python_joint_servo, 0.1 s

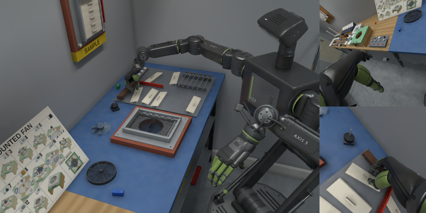R joints 87 82 -96 63 87 -58 15, 434 -662 855, -19 11 -98, 83 -51 -22, 13, tips 15 33 124, 24 61 125, 6 61 125, -10 40 66, -21 39 59. L joints 95 66 -72 124 74 -88 57, 441 250 1033, 0 0 -100, -100 0 0, 96, tips 15 12 123, 21 -106 124, 4 -106 125, -13 -107 122, -28 -104 102. Torso joints 356. Base. Camera 885 783 1744, -32 -76 -56, -91 41 -3
right.servo_j([1.522, 1.423, -1.675, 1.101, 1.521, -1.018, 0.256])
right.gripper.move(0.013)
right.move_thumb(0.015, 0.033, 0.124)
right.move_index(0.024, 0.061, 0.125)
right.move_middle(0.006, 0.061, 0.125)
right.move_ring(-0.010, 0.040, 0.066)
right.move_little(-0.021, 0.039, 0.059)
left.servo_j([1.664, 1.146, -1.248, 2.170, 1.286, -1.543, 0.991])
left.gripper.move(0.096)
left.move_thumb(0.015, 0.012, 0.123)
left.move_index(0.021, -0.106, 0.124)
left.move_middle(0.004, -0.106, 0.125)
left.move_ring(-0.013, -0.107, 0.122)
left.move_little(-0.028, -0.104, 0.102)
torso.move(0.356)
base.move(0.000, 0.000, 0.000)

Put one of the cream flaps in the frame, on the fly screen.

right.servo_j([1.536, 1.409, -1.756, 1.084, 1.556, -0.960, 0.254])
left.servo_j([1.661, 1.148, -1.249, 2.172, 1.283, -1.540, 0.992])
torso.move(0.358)
